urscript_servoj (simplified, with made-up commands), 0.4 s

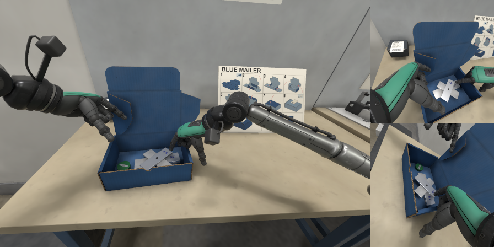R joints 88 51 -65 111 79 -65 3, 547 -90 55, 3 0 -100, 60 80 2, 71, tips 15 -12 123, 15 105 124, 6 42 72, -10 40 66, -22 39 59. L joints 105 61 -74 110 92 -56 62, 569 102 161, -11 -64 -76, -99 5 11, 72, tips 15 12 123, 17 -106 124, 6 -43 74, -10 -40 66, -21 -39 59. Torso joints 127. Base. Camera 221 -16 380, 83 -16 -53, -16 -99 5
right: servoj([1.5328, 0.8947, -1.1362, 1.9332, 1.3819, -1.1385, 0.0526])
right: rq_move(67)
right: set_thumb([0.015, -0.012, 0.123])
right: set_index([0.015, 0.105, 0.124])
right: set_middle([0.006, 0.042, 0.072])
right: set_ring([-0.010, 0.040, 0.066])
right: set_little([-0.022, 0.039, 0.059])
left: servoj([1.8265, 1.0666, -1.2930, 1.9140, 1.6078, -0.9787, 1.0835])
left: rq_move(64)
left: set_thumb([0.015, 0.012, 0.123])
left: set_index([0.017, -0.106, 0.124])
left: set_middle([0.006, -0.043, 0.074])
left: set_ring([-0.010, -0.040, 0.066])
left: set_little([-0.021, -0.039, 0.059])
set_torso([0.127])
set_base([0.000, 0.000, 0.0000])

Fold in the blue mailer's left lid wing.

right: servoj([1.5284, 0.8866, -1.1452, 1.9223, 1.3826, -1.1435, 0.0509])
right: rq_move(63)
right: set_middle([0.006, 0.046, 0.081])
right: set_little([-0.021, 0.039, 0.059])
left: servoj([1.8333, 1.0397, -1.3144, 1.8517, 1.6352, -0.9336, 0.9827])
left: rq_move(63)
left: set_thumb([0.016, 0.012, 0.123])
left: set_index([0.018, -0.107, 0.123])
left: set_ring([-0.010, -0.040, 0.065])
set_torso([0.126])
set_base([0.000, 0.000, 0.0005])
